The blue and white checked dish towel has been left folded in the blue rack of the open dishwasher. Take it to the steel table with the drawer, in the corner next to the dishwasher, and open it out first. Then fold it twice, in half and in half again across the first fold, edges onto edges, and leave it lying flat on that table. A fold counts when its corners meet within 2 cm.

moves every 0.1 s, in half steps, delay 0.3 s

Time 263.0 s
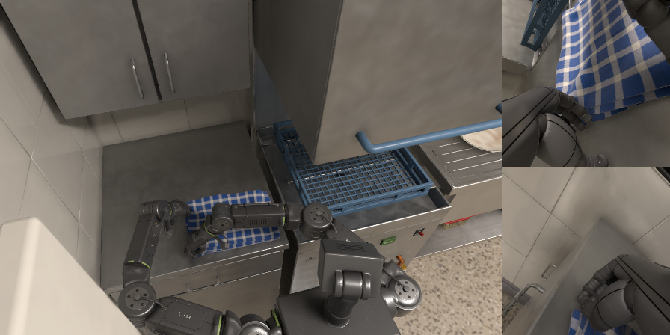C550 R451778387497600494403496478000t513544598i520548603m503547602r490549602l476550591e549740396 L431776423477596516425493434041t513487604i517433605m504434606r489434602l477433592e425729328

Rt500495501r500501500 L502498498
Rt500495501m500501501
R502498498t500494501
R502492498m500501501
R502486498500500502500
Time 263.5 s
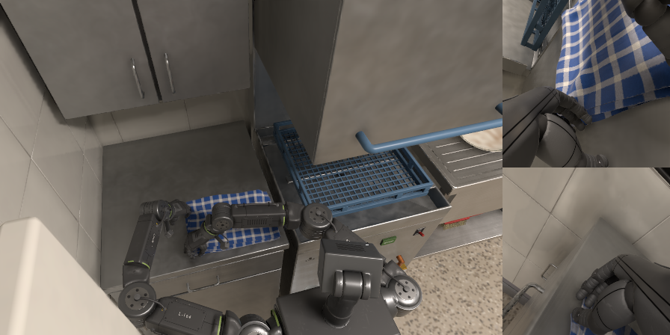C550 R451778387497600494403496478009t512530604i518552605m503552605r490553602l476554592e548740396 L431776423477596516425493434040t513487604i517434605m504434606r489434602l477433592e425729328

R502476498500502504500
R504470502504508504500t500501500 Li501500500
R509470509507516507500t500502500
R512472515513526507500
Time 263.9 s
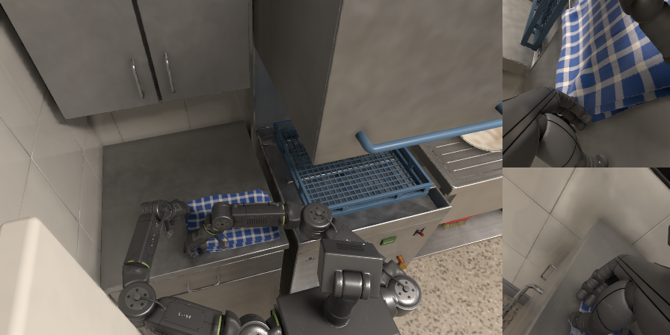C550 R451776387496600493403495478015t512524605i518552605m503552606r490553602l476554592e549739396 L431776423477596516426493434040t513487604i517434605m504434606r489434602l477433592e425729328

R516474522515534508500
R516478522517536506500 Li500501500
R514482520514530505500
R511486513510522505500e510462497
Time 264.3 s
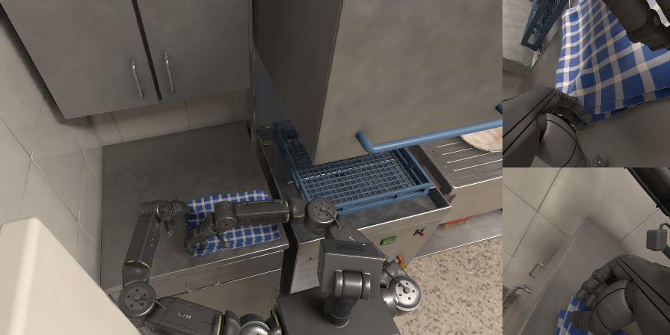C550 R452771390492600501401492491013t513526605i518552605m503552606r490553602l476554592e553733398 L431776423477596516426493434040t513487604i518434605m504434606r489434602l477433592e425729328

R507492507506512503500e504478496
hold
hold
Li499500500
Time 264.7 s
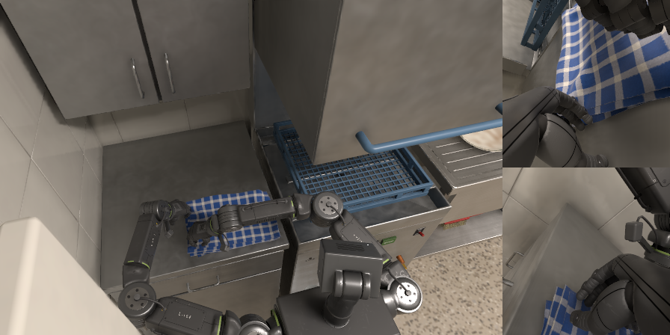C550 R453768393490599509401490506013t513526605i518552605m503552606r490553602l476554592e555726399 L431776422477596516426493434040t513487604i518435605m504434606r489434602l477433592e425729328

hold
R506498499 L502496498
R516496500500498502500 L500490496i500499500
R528494501 L498480496
R542490502500496504500 L499470494
R550488503499494506500 L499466486500502500500
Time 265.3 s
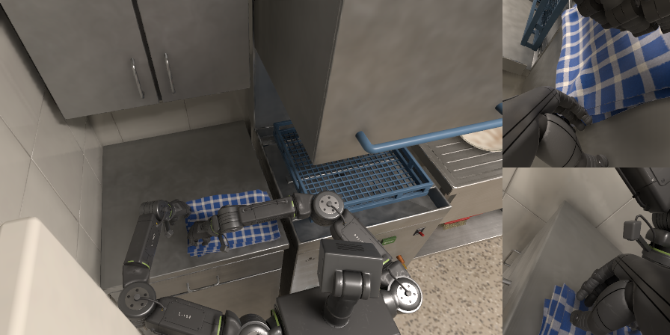C550 R454768394490599509401490506013t513526605i518552605m503552606r490553602l476554592e556725399 L431776422477596516425493434040t513487604i517435605m504434606r489434602l477433592e425729328

R554490504499494506500 L503468472498508500500
R550492503500496504500 L511476453496516498500
R544496503500496504500 L518486427492526497500
R538498502e537496516 L526496406488534495500
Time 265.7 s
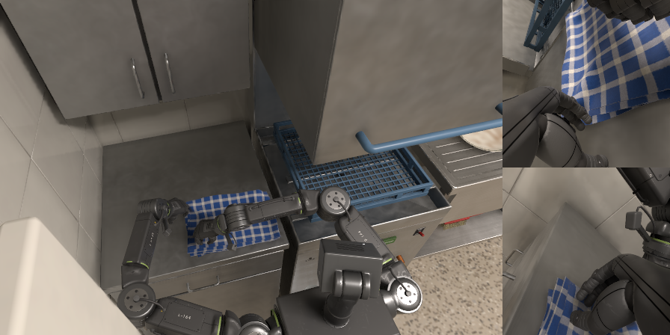C550 R460767394487599509401487503013t513526605i518552605m503552606r490553602l476554592e564724404 L430772421477596516425493434040t513487604i517434605m504434606r489434602l477433592e425729326

R536498504500496502500e535496514 L529500394486540495500
R536498506500496502500 L531502395486542495500
R536498506500496502500 L531504399486540495500
R530500503 L527506414488534497500
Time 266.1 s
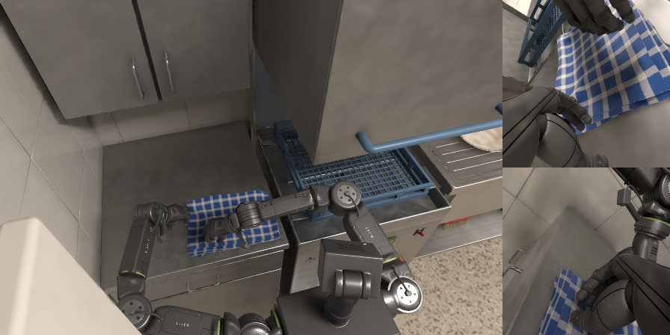C550 R467766395485598509401485501013t513526605i518552605m503552606r490553602l476554592e570724407 L432770411480597515417492445040t513487604i517434605m504434606r489434602l477433592e423731320

R522500502500498502500 L521510438490524497500
R514500501 L514516463
L508520481
R506498499 L507520491
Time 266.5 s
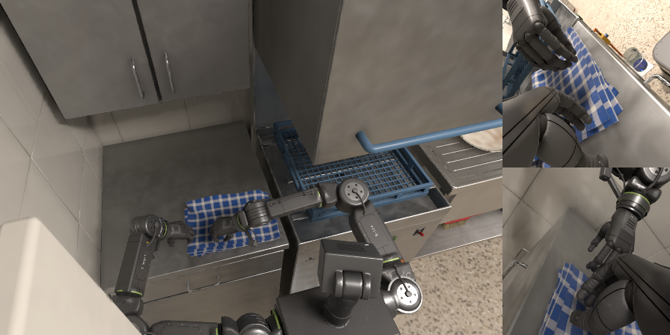C550 R473766396483598508401483499013t513526605i518552605m503552606r490553602l476554592e577723409 L438771392486598513406491468040t513487604i517434605m504434606r489434602l477433592e422738309

R504498498 L507520495
R504498498 L507518495
L507514495
L504510496
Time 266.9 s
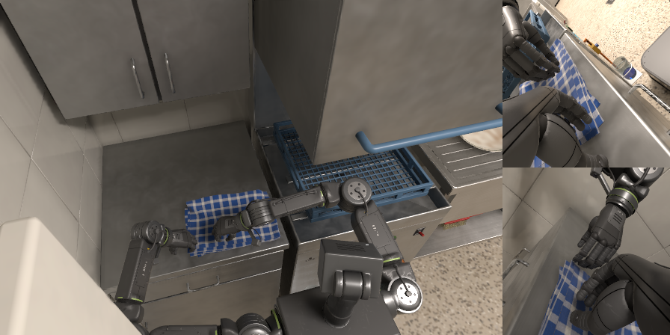C550 R474766396483598508402483499013t513526605i518552605m503552606r490553602l476554592e578724410 L439774389487599511405491471040t513487604i517434605m504434606r489434602l477433592e422739307

hold
hold
L506502499i501500500
L510500499m500499500
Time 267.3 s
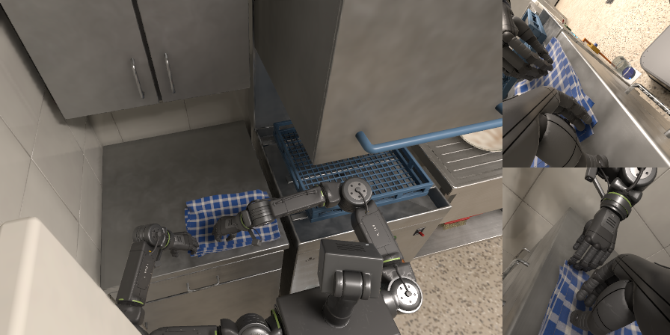C550 R474766396483598508402483499013t513526605i518552605m503552606r490553602l476554592e578724410 L440777388488599511405491471040t513487604i517434605m503435605r489434602l477433592e422740306

L514500499
L516500500
R504498498 L518500500m500498500
L518502498
L516502498
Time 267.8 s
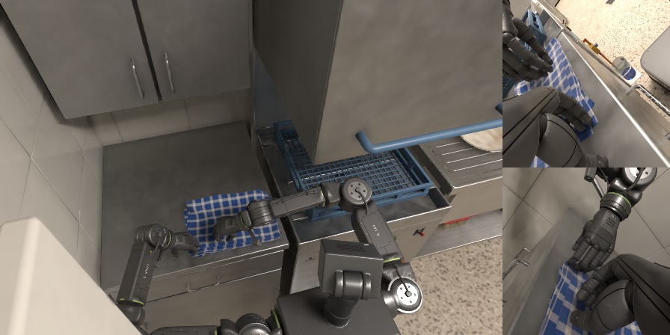C550 R474766396483598508401483499013t513526605i518552605m503552606r490553602l476554592e578724410 L441777388488599511405491471039t513487604i518435605m503435605r489434602l477433592e422740306

L514500499
L510500499i500498501
Lm500498501
Li500498501
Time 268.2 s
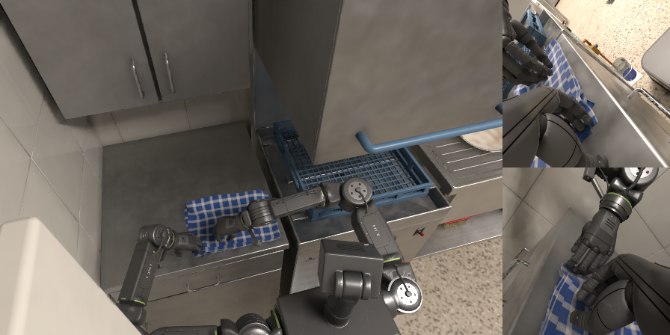C550 R474766396483598508402483499013t513526605i518552605m503552606r490553602l476554592e578724410 L443777388488599511405491471039t513487604i518436605m503435605r489434602l477433592e422740307

Li500497500
hold
R504500500
R511500511502502498500 L498502498
R521500526 L494502497
R532500542503504494500 L488502497
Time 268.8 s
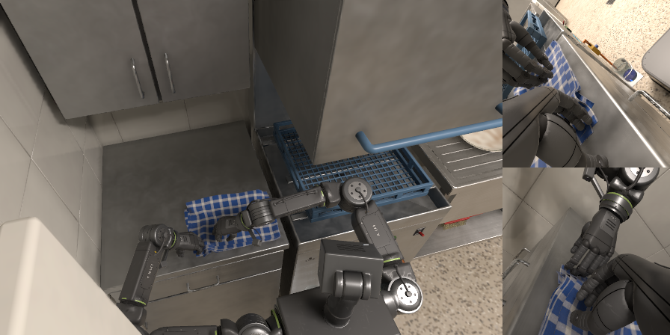C550 R474766396483598508401483499013t513526605i518552605m503552606r490553602l476554592e578724410 L444776388488599511405491471041t513487604i517434605m503434605r489434602l477433592e422740307

R541502555503506494500 L484502496i501500500m500501500
R544502561505506492500 L482502496
R546502563505506492500e535498508 L482500496
R546506563505508490500 L486496497i500501500
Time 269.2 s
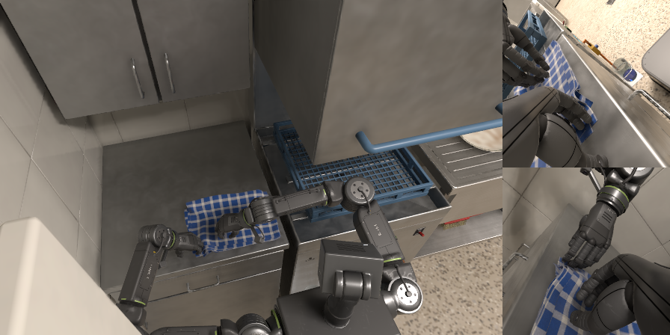C550 R478767401485598510401485500013t513526605i518552605m503552606r490553602l476554592e582724411 L443777388488599511405492471042t513487604i517433605m503433606r489434602l477433592e422740306

R546510563505508488500 L490492497
R545514565505508488500 L496486498m500501500
R544518563505508488500 L502480498502500502500i500501500
R537520552503506490500 L508482497508502503500
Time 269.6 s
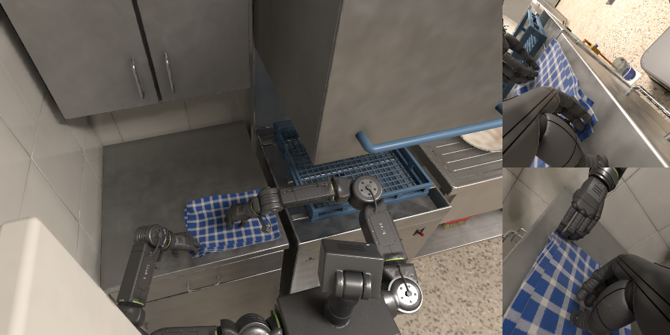C550 R485767411489599512401489503013t513526605i518552605m503552606r490553602l476554592e587724412 L440776388488599511405492471041t513487604i518433605m503434605r489434602l477433592e422740306

R528522539503504492500 L513486493517502506500
R518520524503502494500 L519494490525502509500
R511520513 L524498486531504511500
R509520507500502498500 L526500487535504512500
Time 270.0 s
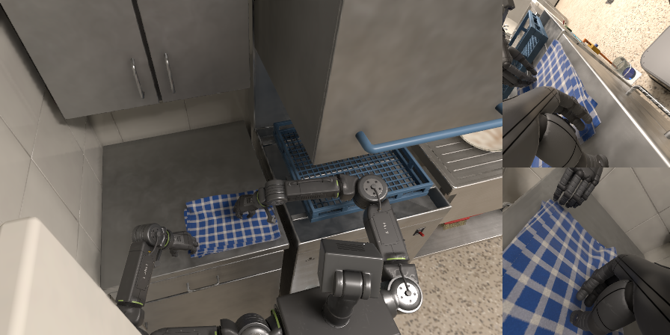C550 R493771423497599515400496508013t513526605i518552605m503552606r490553602l476554592e592726413 L440774388487598513405491472040t513487604i518434605m503434605r489434602l477433592e422741304

R508520505 L526500487537504512500
R506518505 L523500490533504512500e513542457
R506514503500500498500 L519500492525502509500
R504508502 L513500493515502506500
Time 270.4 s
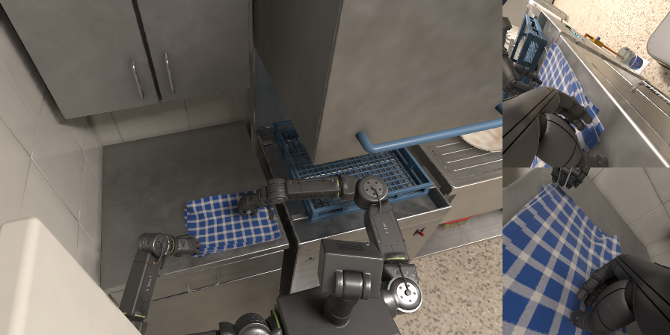C550 R494774426499599516400498509013t513526605i518552605m503552606r490553602l476554592e592727414 L443773386482594529405490472040t513487604i518434605m503434605r489434602l477433592e423745298

R504504500
hold
L502500500
hold
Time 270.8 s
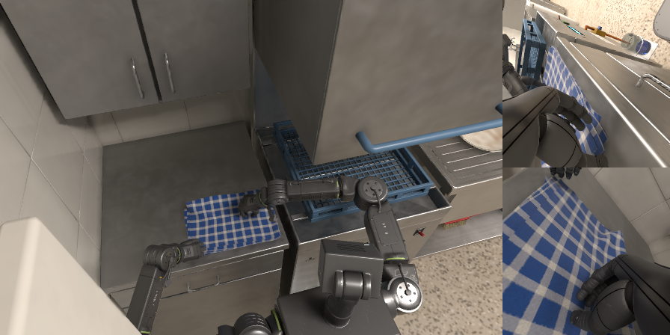C550 R495777427500599516400499509013t513527605i518552605m503552606r490553602l476554592e592729414 L446773385477587545405489471040t513487604i518434605m503434605r489434602l477433592e425752292

hold
Ri500501500 L504502500
L504506502
L506510503
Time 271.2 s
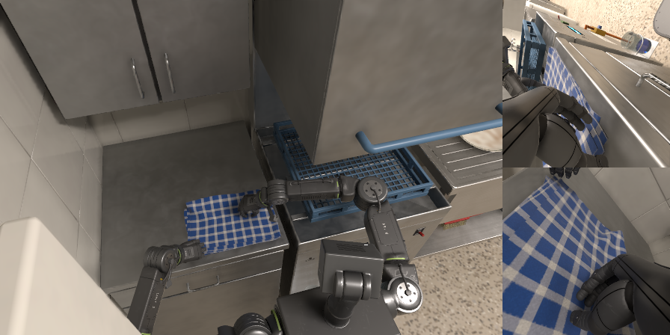C550 R495777427500599516400499509013t513527605i518552605m503552606r490553602l476554592e592729414 L446774385477586545405489472040t513487604i518434605m503434605r489434602l477433592e425752291

Rm500499499 L506512503
L504510500
L502508500
hold
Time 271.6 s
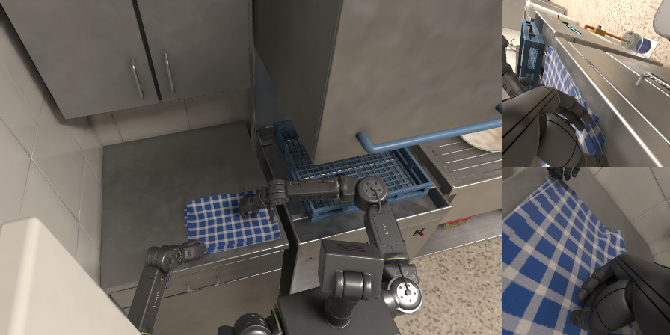C550 R495777427500599516400499509013t513527605i518552605m503552606r490553602l476554592e592729414 L447775386477586545405489472040t513487604i518434605m503434605r489434602l477433592e425752291

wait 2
L500502498
L499502494
L497502492
L495502491
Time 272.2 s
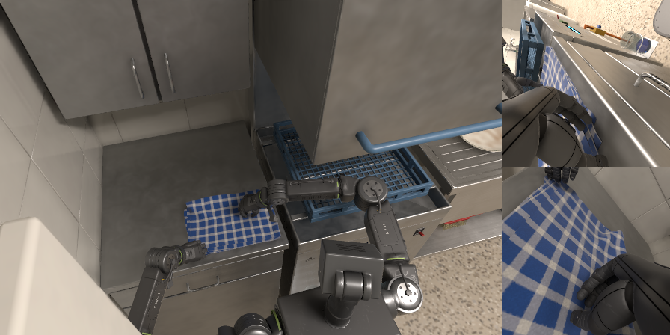C550 R495777427500599516400499509012t512527604i518552605m503551605r490553602l476554592e592729414 L447776386477586545405490472040t513487604i518435605m503434605r489434602l477433592e425752291

L493502493
L490502495
Ri500500501 L490500495
Rt501499500 L492500495
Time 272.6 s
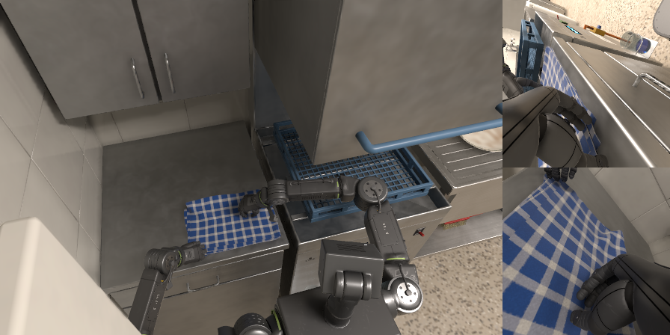C550 R495777427500599516400499509012t512527604i518552605m503551605r490553602l476554592e592729414 L446776385477586546405490472040t513487604i517434605m503434605r489434602l477433592e426753290

hold
Ri501500500
L500502500
Li501502500
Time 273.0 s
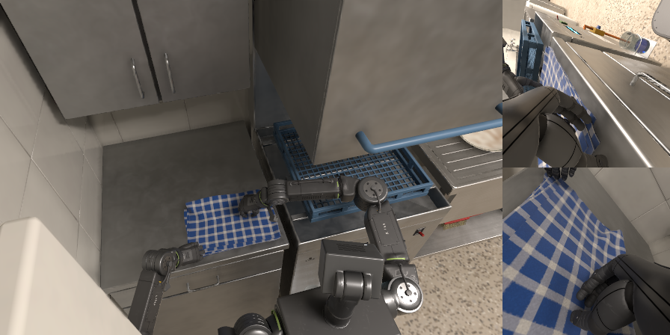C550 R495777427500599516400499509012t513527604i517552606m503551605r490553602l476554592e592729414 L444776384477586546405490472041t513487604i517433605m503434605r489434602l477433592e426754289

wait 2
Rt499500500 L500496500i502503500
Ri499500499 L502492498
L502488498
L505486494i500501500
Ri500501500 L507490493i499499500
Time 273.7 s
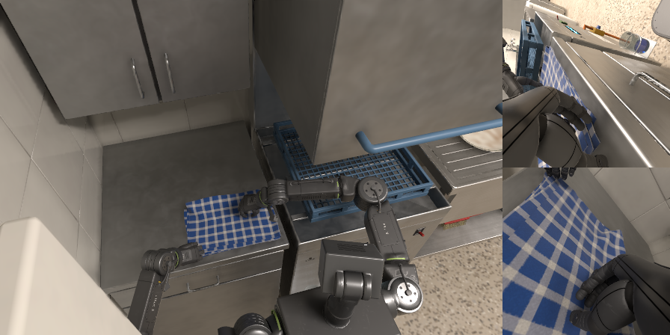C550 R495777427500599516400499509012t513527604i518551605m503551605r490553602l476554592e592729414 L444776384477586545405490472040t513487604i519435605m503434605r489434602l477433592e426753289

L507498491
L505504492
Ri500500501 L503508494
L502508496
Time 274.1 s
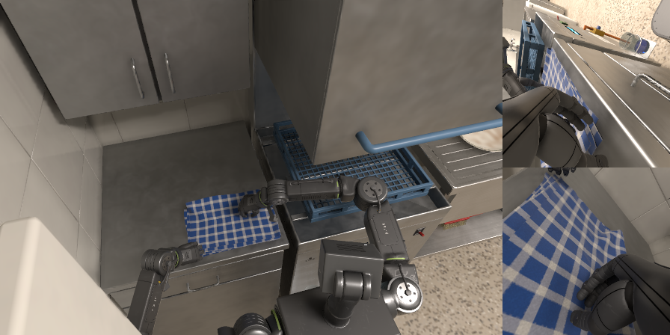C550 R495777427500599516400499509012t512527604i517552605m503551605r490553602l476554592e592729414 L445774383477586545405489472040t513487604i518435605m503434605r489434602l477433592e426754289

L502508498
hold
hold
hold
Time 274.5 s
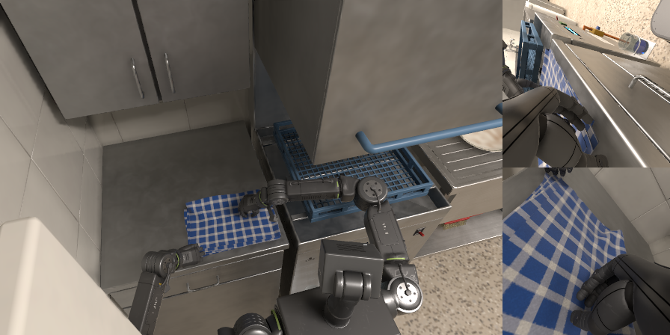C550 R495777427500599516400499509012t512527604i517552605m503551605r490553602l476554592e592729414 L445776383477586545405489472040t513487604i518435605m503434605r489434602l477433592e426754288

hold
Li500499500
Rt501500500i501501500 L502500500
Li499499500
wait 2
Rt500500501 L502502500
Ri500501501 L500502500
L496502498i501499500
L492502497
Ri499501500 L490502497
Rt500499500 L490502497
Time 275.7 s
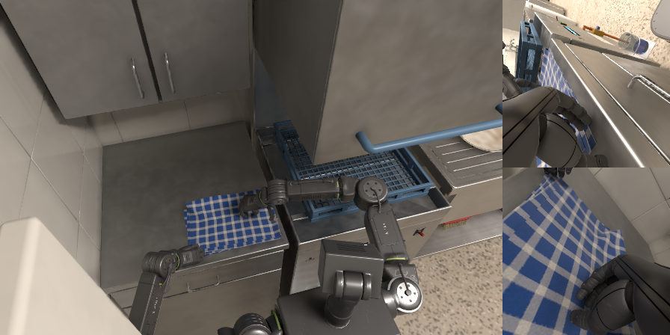C550 R495777427500599516400499509012t513527605i518552605m503551605r490553602l476554592e592729414 L445776383477586545405490472040t513487604i517435605m503434605r489434602l477433592e426754288

L490502499i502502501
L490502499
Rt500498499 Li502504501
hold
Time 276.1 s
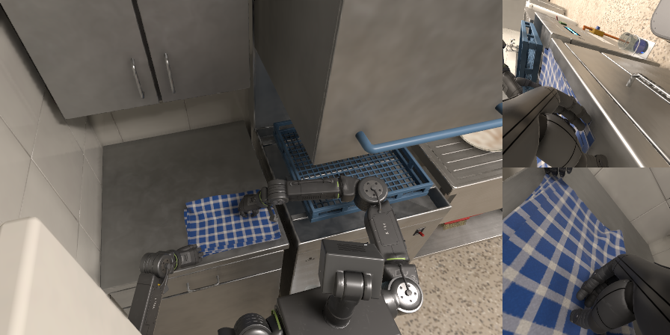C550 R495777427500599516400499509012t513527605i517552605m503551605r490553602l476554592e592729414 L443776382477586546405490472041t513487604i517432605m503434605r489434602l477433592e427755288

Ri501500500 Li501505500
Li501506499
hold
hold
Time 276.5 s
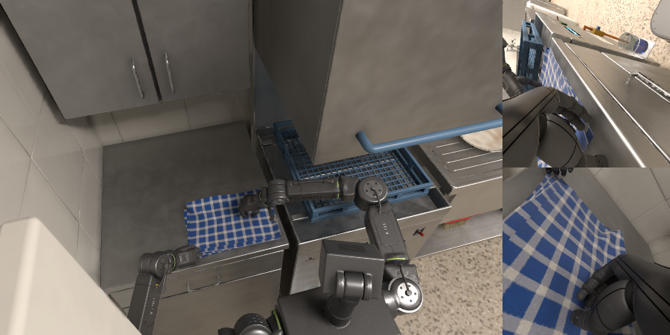C550 R495777427500599516400499509012t513527604i517552605m503551605r490553602l476554592e592729414 L442776382478586546405490472042t513487604i517431606m503434605r489434602l477433592e427755288

Li501503500
Rt500500501
L496502500
L494502499i502502500
L490502499
L490502499
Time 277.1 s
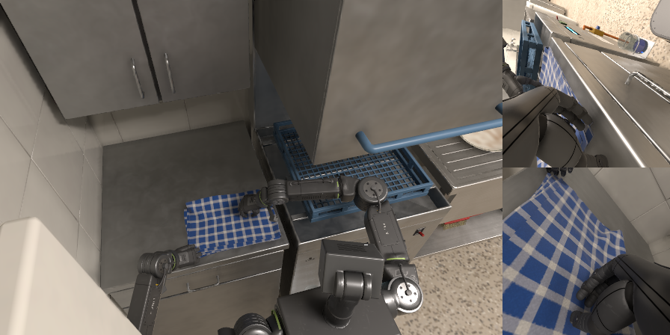C550 R495777427500599516400499509013t513526604i518552605m503551605r490553602l476554592e592729414 L442776382477586545405490472040t513487604i517435605m503434605r489434602l477433592e427755288

L488502499i501502500
Ri500501500 L488502499
L488502501
L490502501
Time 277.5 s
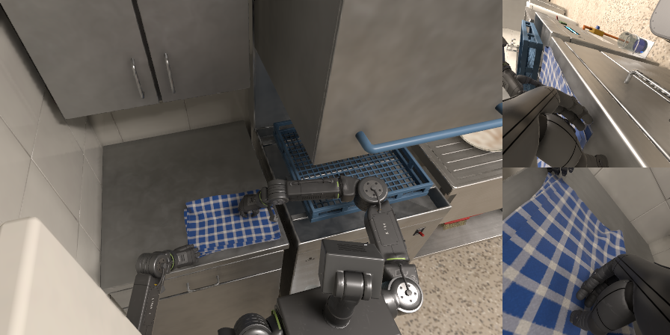C550 R495777427500599516400499509012t513527605i518552605m503551605r490553602l476554592e592729414 L441776382478586546405490472040t513487604i518435605m503434605r489434602l477433592e427755287

Li500502500
L496502500
hold
Ri499500501
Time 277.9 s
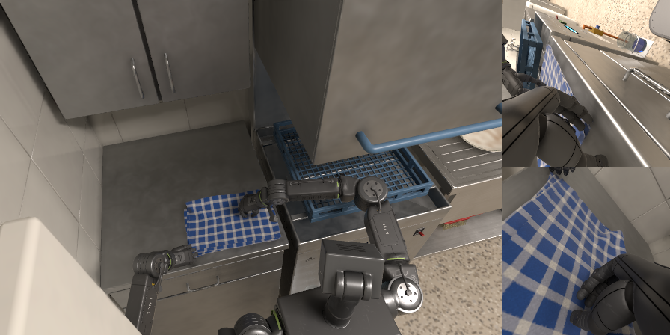C550 R495777427500599516400499509012t513527605i518552605m503551605r490553602l476554592e592729414 L439776382478586545405490472040t513487604i518435605m503434605r489434602l477433592e427754288

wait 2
R502498500 L500498500
R500490498e496490498 L500492500
R496478496500500502500i501500500e496484496 L498484504
R491466487502500504500t500501500 L497474512498498500500
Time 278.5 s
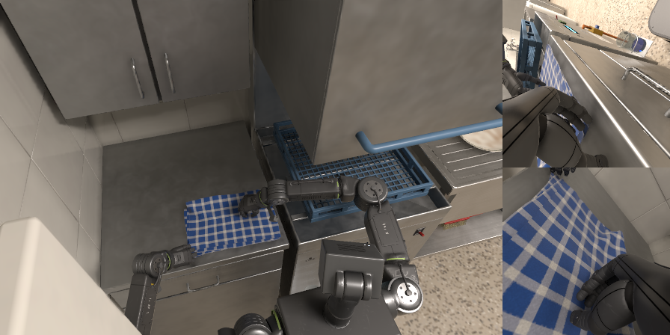C550 R495777427500599516400499509012t512527605i517552606m503551605r490553602l476554592e592729414 L438776382477586545405490472040t513487604i518434605m503434605r489434602l477433592e427754288

R475458471501498508500 L491468531492492497500i499499500
R456460455501496512500 L482468554486488497500i499498500
R436466441500494516500 L474472576483484494500
R425472434502494518500 L473478588481480492500i500499500
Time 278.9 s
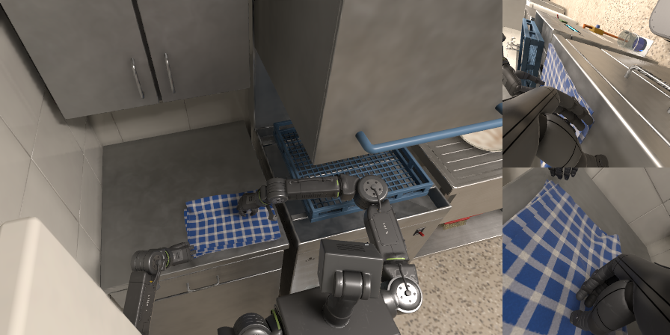C550 R493772425498599516400497509012t513527605i518552606m503551605r490553602l476554592e591726413 L437773385477587544405490471039t513487604i518436605m503434605r489434602l477433592e425752291

R415482429502494520500t500499500e435496485 L476488596481476490500
R409490426502492520500e428498480 L479498600479474490500
R405498426502492520500e420508477 L483506603479472488500
R405502428502492520500e420532479 L485508603479472488500
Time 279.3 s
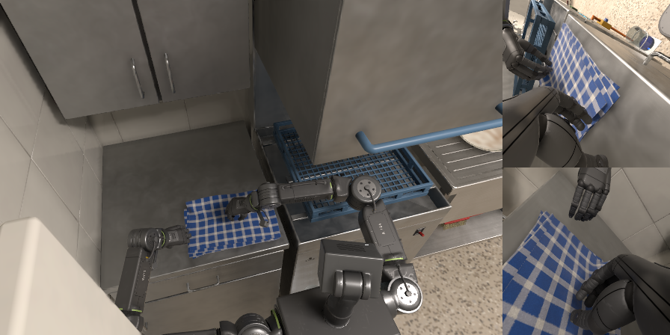C550 R482767416490598517401489506012t513527605i518552606m503551605r490553602l476554592e586725412 L433770396477592532408490463040t513487604i517435605m503434605r489434602l477433592e423743302

R408506434502492518500e424546480 L488510591483474490500
R416508441502494516500e428542476 L494510576487480493500
R429514450503496514500e434530473 L499510548492486495500
R438518459503498512500 L501510526
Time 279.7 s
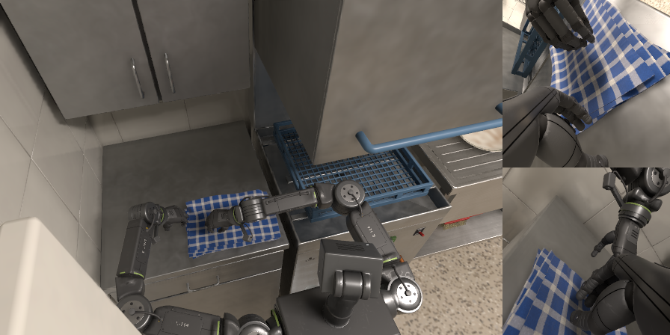C550 R463767402477596517403476501012t512526605i518552606m503551605r490553602l476554592e570728408 L429771416481597514415491448040t513487604i518435605m503434605r489434602l477433592e424731327

R445520466503498510500 L503508512
R451520471503498510500e454536477 L503508506
R462516476e464540482 L504506504
R474512483501498506500e473536487 L504504502
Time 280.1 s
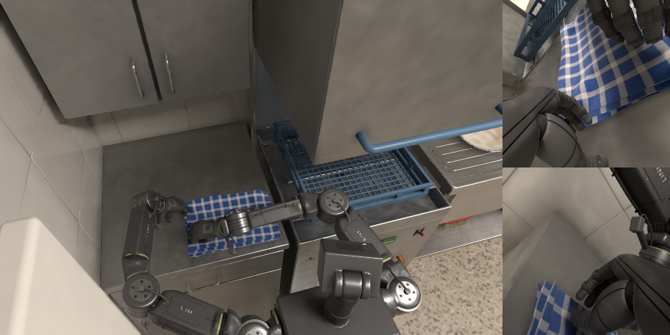C550 R451770396470594517405470499013t512526605i518552606m503551605r490553602l476554592e561731404 L429773422483598509418491444040t513487604i518435605m503434605r489434602l477433592e426729334

R487506491e483526492 L504502500
hold
hold
L502498498
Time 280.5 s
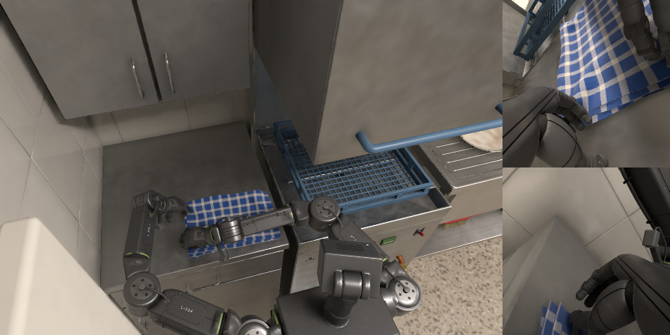C550 R444773392466593518406466497013t512526605i518552606m503551605r490553602l476554592e554738401 L429774423483598510418491444040t513487604i518435605m503434605r489434602l477433592e427730335

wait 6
R502504498 L504502496
R502508498 L504506496
R502512498 L504510496
R502514498 L504510498
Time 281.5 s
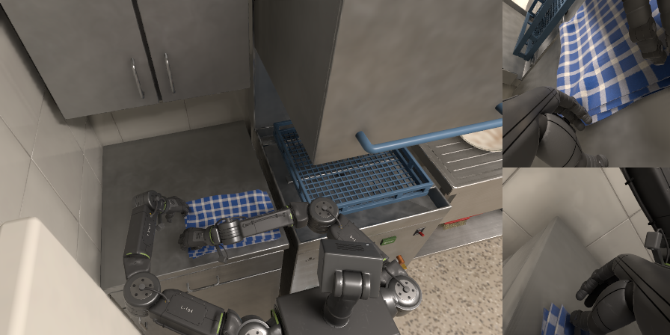C550 R444773392466592518406466497013t512526605i518552606m503551605r490553602l476554592e554738401 L429774423483598510418491444040t513487604i518435605m503434605r489434602l477433592e427730335

R502512498 L504508498
R502508498 L502506498
R504504498
hold
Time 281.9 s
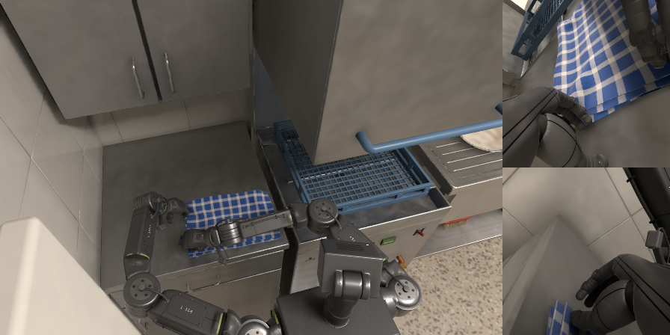C550 R444775392466592518406466497012t512526605i518552606m503551605r490553602l476554592e554740401 L429776423483598510418491444040t513487604i518435605m503434605r489434602l477433592e426730335

R502502500
Rt501499500
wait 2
R502500496 Li501499500
R503500494t501498500 L502502500
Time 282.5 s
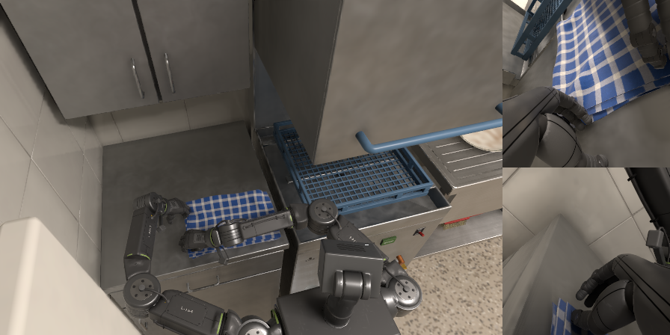C550 R444776392466592518406466497011t512528604i518552606m503551605r490553602l476554592e554740401 L429777423483598510418492444040t513487604i517435605m503434605r489434602l477433592e426731335

R505500492t501497501
R505500490 L502502498
R505500486 Li500499501
R506500485
R506500485t502497501 Li500498501
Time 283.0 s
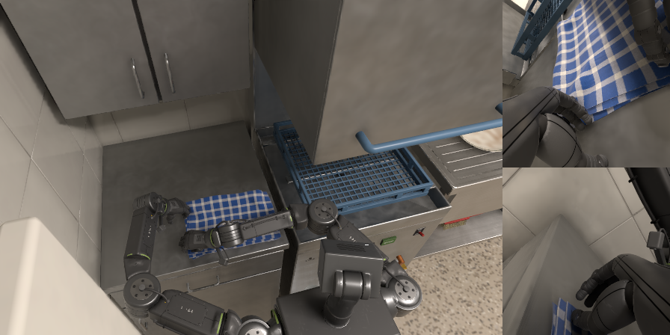C550 R444776391466592518406466497011t512528604i518552606m503551605r490553602l476554592e554740401 L429777423483598510418492444040t513487604i518435605m503434605r489434602l477433592e426731335

R505500488
R505500490t503497501
hold
hold
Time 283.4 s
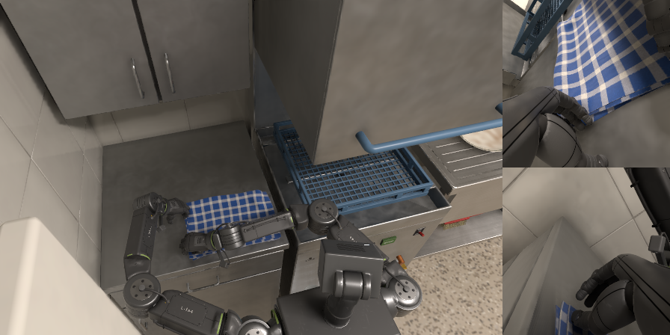C550 R445776389466592518406466497011t511527604i518552606m503551605r490553602l476554592e554740401 L429777423483598510418492444040t513487604i518435606m503434605r489434602l477433592e426731335

Rt503496501
Rt504496501 Li500497500
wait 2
R503502494
R505502490
R505502486 Li501497500
R506502485
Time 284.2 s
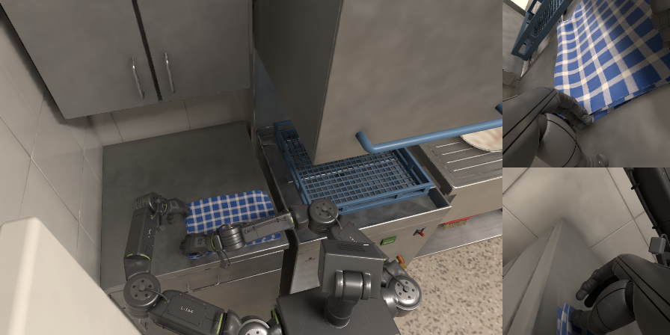C550 R445776388466592518406466497012t512527605i518552606m503551605r490553602l476554592e554740401 L429777423483598510418492444040t513487604i517435605m503434605r489434602l477433592e426731335

R504502484
R503502486t504495500
R503502490 Li500496501
Rt504495501
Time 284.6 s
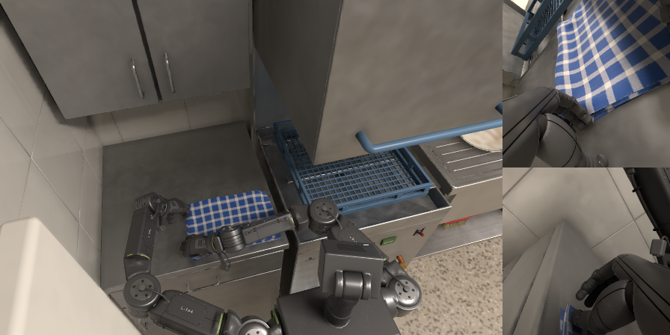C550 R446776387466592518406466497011t512527604i518552606m503551605r490553602l476554592e555741401 L429777423483598510418492444040t513487604i518435605m503434605r489434602l477433592e426731335

hold
hold
hold
R502502496
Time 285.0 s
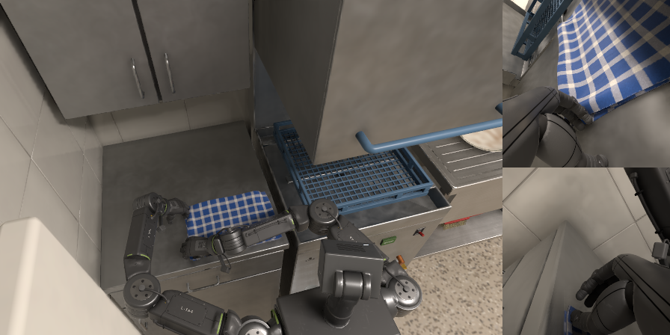C550 R446776385466592518406466497012t513527604i518552606m503551605r490553602l476554592e554741401 L429777423483598510418492444040t513487604i518434606m503434605r489434602l477433592e426731335

R503502494 L500500500
R503500494 L498492500
R503498494 L494482499i499497500
R503492494 L488470499506502501500
R504482496 L478462500512506501500i500502499
R510470499 L468460503520508502500i500503500
